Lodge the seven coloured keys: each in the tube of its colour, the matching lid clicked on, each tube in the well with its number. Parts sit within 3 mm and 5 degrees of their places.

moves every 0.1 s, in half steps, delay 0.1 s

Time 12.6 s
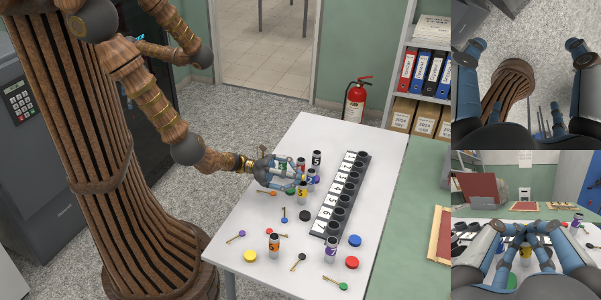C538 R547755522591500459471570435011t500484676i515500676m500515675r484500676e451683482 L369751694500600500538500593195t500610679i610500679m500390679r390500679e457678640

Rt500495502i506500503m500507503
Ri502500501m500502501r498500501
hold
hold
R494472501506500501500t500502499i497500499m500497499r503500499
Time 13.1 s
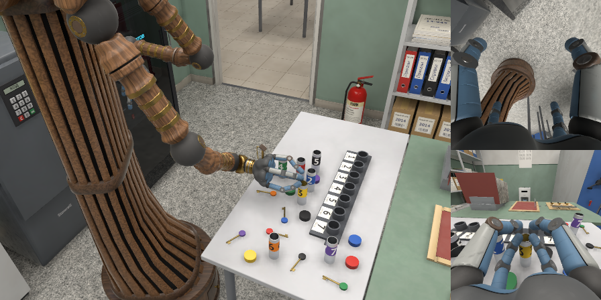C538 R547755522591500459471570435026t500477679i523500679m500523679r477500679e451683482 L369751694500600500538500593195t500610679i610500679m500390679r390500679e457678640

R489450505513500505500t500507497i491500496m500491496r509500496
R479454507532502514500t500502499i497500499m500497499r503500499
R468472513547506520500t500506497i492500496m500492496r508500496
R465486516556510523500t500497502i504500502m500504502r496500502
R465494518558512524500t500501500i498500499m500498499r502500499
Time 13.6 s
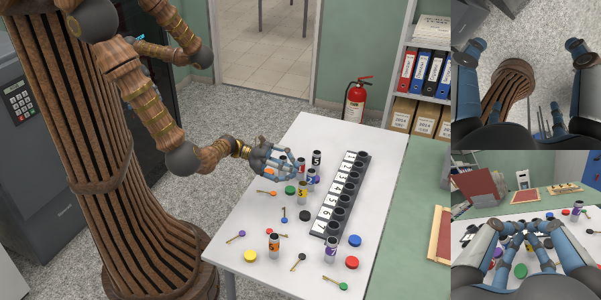C538 R542747525589523460460581458013t500483676i516500676m500516676r484500676e449681469 L369751693500600500538500593195t500610679i610500679m500390679r390500679e457678640

R467500517559516526500t500497502i505500503m500505503r495500503
R468504515557522528500
R470508515555526529500
R472512514552528530500
R476516511550530530500e451522521
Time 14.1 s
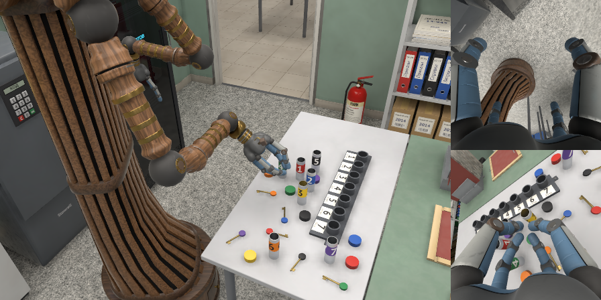C538 R532750530570564468436576513021t500480679i520500679m500520679r480500679e438684462 L369751694500600500538500593195t500610679i610500679m500390679r390500679e457678640

R477520509548534533500
R481524506545538535500
R485530505541538536500
R488534503537540537500e503510542
R490534502533542538500e527500531
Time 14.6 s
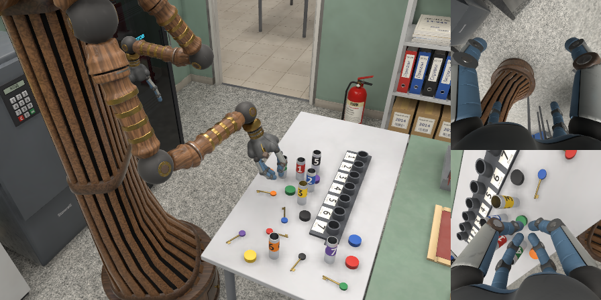C538 R526758534535592484431537562021t500480679i520500679m500520679r480500679e426690472 L369751694500600500538500593195t500610679i610500679m500390679r390500679e457678640

R494536501528540537500e539494526
R496538499524536534500e543490519
R497538497516528527500e534492517
R498536498510518518500
R496522499506508507500
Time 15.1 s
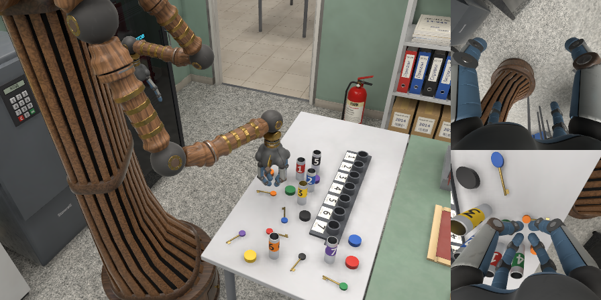C538 R524769535501600498450502587021t500480679i520500679m500520679r480500679e435689478 L369751693500600500538500593195t500610679i610500679m500390679r390500679e457678640

hold
hold
hold
R502522498
R503544495
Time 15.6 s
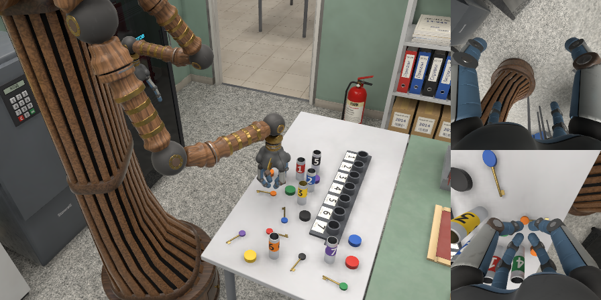C538 R524771535500600500452500588021t500480679i520500679m500520679r480500679e436689479 L369751694500600500538500593195t500610679i610500679m500390679r390500679e457678640

R503548495
R502542498
R500530498
R498518498
hold
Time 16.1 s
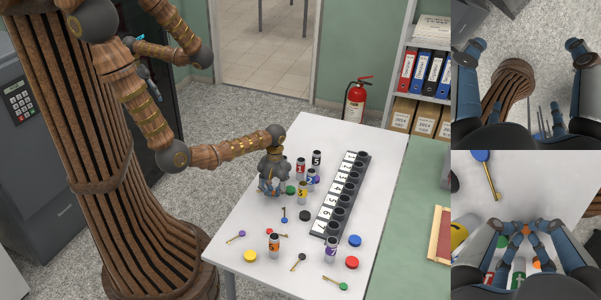C538 R525783534500600499452500588021t500480679i520500679m500520679r480500679e439688480 L369751694500600500538500593195t500610679i610500679m500390679r390500679e457678640

R498502498
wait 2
Rt500509496i486500493m500486493r514500493
Rt500519489i472500483m500472483r528500483
Rt500526483i463500473m500463473r537500473
Rt500524484i465500475m500465475r535500475
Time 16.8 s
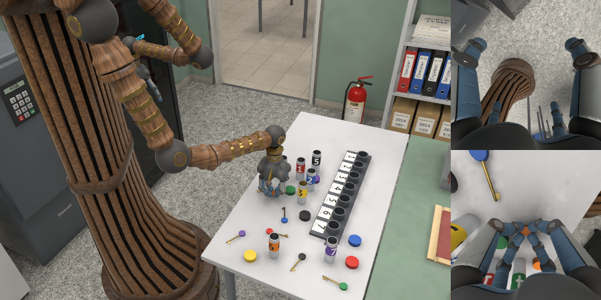C538 R525783534500600500452500588016t500482678i518500678m500518678r482500678e439688480 L369751694500600500538500593195t500610679i610500679m500390679r390500679e457678640

Rt500515490i472500481m500474482r527500481
Rt500516489i472500480m500474481r528500480
Rt500517489i471500479m500473480r529500479
Rt500518488i470500478m500472479r530500478
Ri469500477m500471478r531500477
R497492497500502500500t500519487i468500476m500470477
R497464497498502498500r532500476
R496432491493504495500
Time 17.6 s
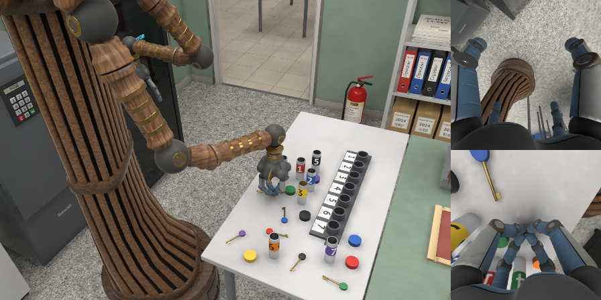C538 R525782534500600500452500588007t500486675i515500676m500513676r485500676e438688480 L369751694500600500538500593195t500610679i610500679m500390679r390500679e457678640

R494412483483510489500
R490412473471516482500
R488420466464520477500e477508507
R489432457461522474500e477508507
R488442445459522470500e469508509
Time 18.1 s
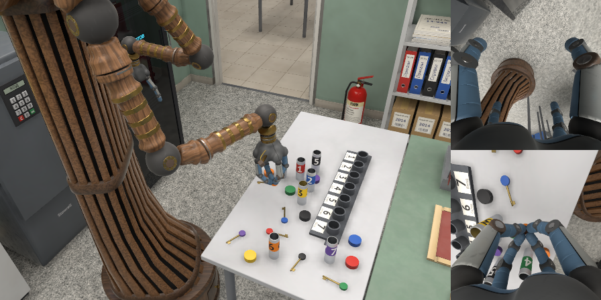C538 R524761528512597481464523590007t500486675i515500676m500513676r485500676e430691482 L368751694500600500538500593195t500610679i610500679m500390679r390500679e457678640

R487450439460522468500e463510510
R486458436462522465500e466508501
R486464434462520465500e478502484
R486468427463518463500
R485476423465518461500
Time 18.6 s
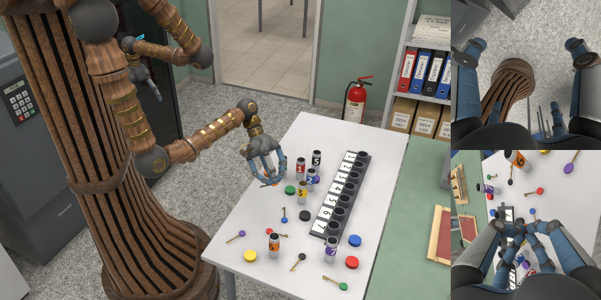C538 R522747512532577446494559580007t500486675i515500676m500513676r485500676e421693481 L369751694500600500538500593195t500610679i610500679m500390679r390500679e457678640

R485482421464516459500
R485484421464514459500
R484488419466512458500
R484492419468512458500e494494475
R486494417468510458500e479502490
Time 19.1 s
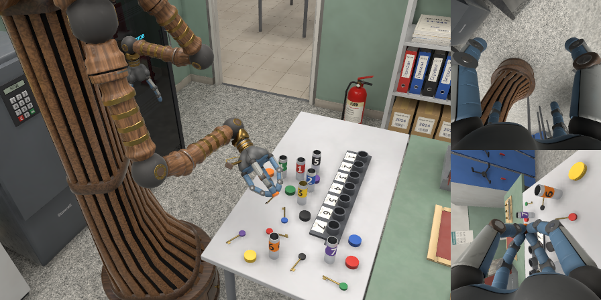C538 R519741490547540421531576557007t500486675i515500676m500513676r485500676e422690466 L369751694500600500538500593195t500610679i610500679m500390679r390500679e457678640

R486496419471506461500e476502493
R486498419476504466500e473500488
R487498421482502475500e481496480
R487500429489502486500e491492469
R490500447494502493500e496490472
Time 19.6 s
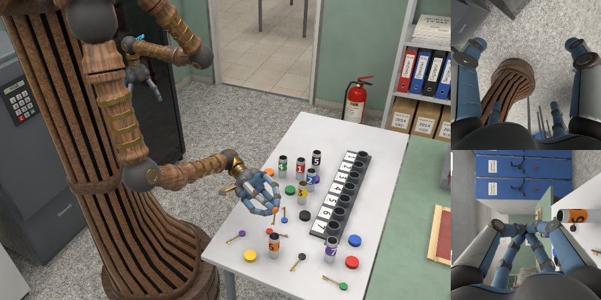C538 R516739468550503414559572537007t500486675i515500676m500513676r485500676e417689462 L369751694500600500538500593195t500610679i610500679m500390679r390500679e457678640

R494500475
hold
hold
hold
hold
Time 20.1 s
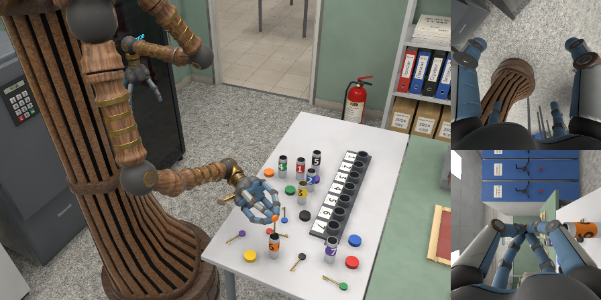C538 R515739461550499413561571535007t500486675i515500676m500513676r485500676e416688458 L369751693500600500538500593195t500610679i610500679m500390679r390500679e457678640

R498512502502498500500
R497524505
R497532503
R496536499
R496540501
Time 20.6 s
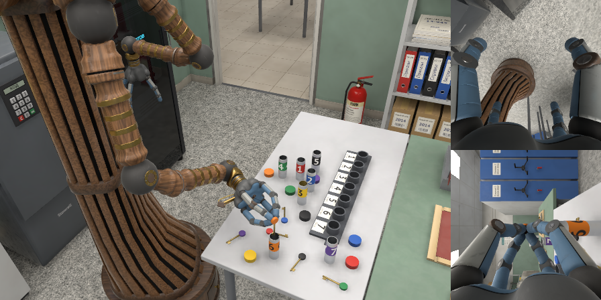C538 R515743462550500414561571535007t500486675i515500676m500513676r485500676e417689460 L369751693500600500538500593195t500610679i610500679m500390679r390500679e457678640

R498540500
R498534498502500500500
R498526498
R498516498
R498510500
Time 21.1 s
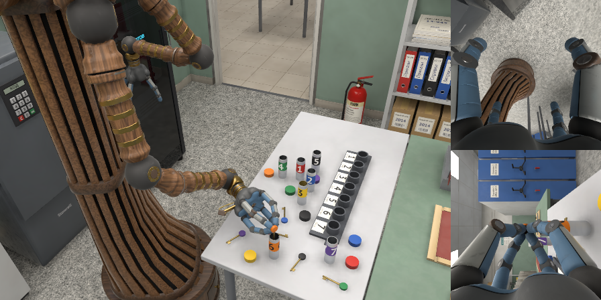C538 R515753462550500414562570535007t500486675i515500676m500513676r485500676e417691467 L369751694500600500538500593195t500610679i610500679m500390679r390500679e457678640

hold
hold
hold
Rt500517489i471500479m500473480r529500479
Rt500507495i484500490m500486491r515500490
